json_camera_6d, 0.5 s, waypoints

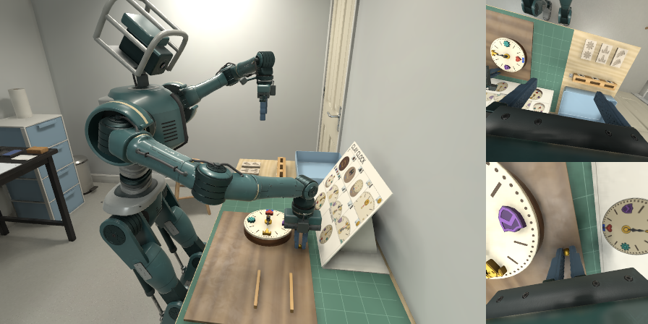R 185 266 901, 1 92 39, 99 4 -13, 12. L 85 -197 1141, 0 92 38, 13 -38 91, 110. Base. Camera 1420, -1 -92 -39
{"right": {"position": [0.185, 0.266, 0.901], "rotation": [0.138, -0.391, 0.910, 0.990, 0.041, -0.132], "gripper": 0.012}, "left": {"position": [0.085, -0.197, 1.141], "rotation": [-0.991, -0.047, 0.126, 0.134, -0.382, 0.914], "gripper": 0.110}, "base": [0.000, 0.000, 0.000]}

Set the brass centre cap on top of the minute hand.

{"right": {"position": [0.178, 0.227, 0.891], "rotation": [0.138, -0.391, 0.910, 0.990, 0.041, -0.133], "gripper": 0.000}, "left": {"position": [0.085, -0.197, 1.141], "rotation": [-0.991, -0.047, 0.126, 0.134, -0.382, 0.914], "gripper": 0.110}, "base": [0.000, 0.000, 0.000]}
